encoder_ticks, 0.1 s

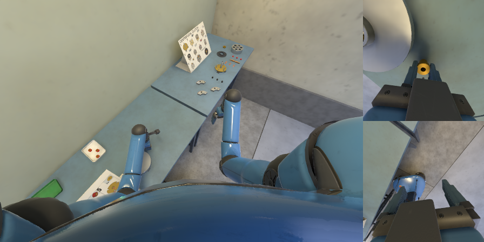R joints 15 11 104 0 -115 -15, 475 -323 179, 0 0 -100, 0 -100 0, 94. L joints -9 1 91 0 -92 108, 439 156 39, 0 0 -100, 99 15 0, 31. Torso joints 845. Base. Camera 97 -11 895, 50 -8 -86, -17 -99 0
2222,2173,3236,2048,737,1874,94,1941,2063,3081,2048,997,3277,31,845,0,0,2048

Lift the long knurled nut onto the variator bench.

2222,2173,3237,2048,737,1874,94,1941,2060,3074,2049,1011,3278,20,845,0,0,2048
